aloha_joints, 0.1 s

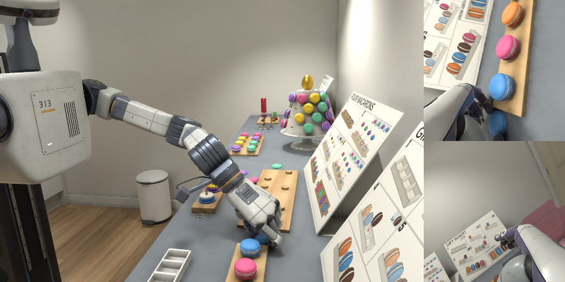R joints -7 47 76 128 -87 85 -111, 350 -447 346, 62 73 -31, 77 -63 7, 96, tips 15 -12 123, 21 106 124, 4 106 125, -13 107 122, -28 104 102. L joints 68 3 -76 70 31 -67 20, 665 -81 1, 26 29 -92, -74 67 0, 20, tips 16 -21 107, 17 -70 108, 7 -44 70, -10 -40 62, -21 -40 56. Torso joints 598. Base. Camera 725 -673 377, -26 94 -24, 97 25 -7
[1.186, 0.046, -1.327, 1.216, 0.543, -1.164, 0.346, 0.21, 0.016, -0.021, 0.107, 0.017, -0.070, 0.108, 0.007, -0.044, 0.070, -0.010, -0.040, 0.062, -0.021, -0.040, 0.056, -0.124, 0.827, 1.334, 2.243, -1.522, 1.489, -1.938, 1.00, 0.015, -0.012, 0.123, 0.021, 0.106, 0.124, 0.004, 0.106, 0.125, -0.013, 0.107, 0.122, -0.028, 0.104, 0.102, 0.598, 0.000, 0.000, 0.000]

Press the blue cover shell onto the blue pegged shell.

[1.206, 0.060, -1.311, 1.254, 0.563, -1.198, 0.337, 0.06, 0.017, -0.029, 0.105, 0.018, -0.061, 0.104, 0.007, -0.044, 0.067, -0.010, -0.040, 0.059, -0.020, -0.040, 0.054, -0.124, 0.827, 1.335, 2.243, -1.522, 1.489, -1.937, 1.00, 0.015, -0.012, 0.123, 0.021, 0.106, 0.124, 0.004, 0.106, 0.125, -0.013, 0.107, 0.122, -0.028, 0.104, 0.102, 0.598, 0.000, 0.000, 0.000]
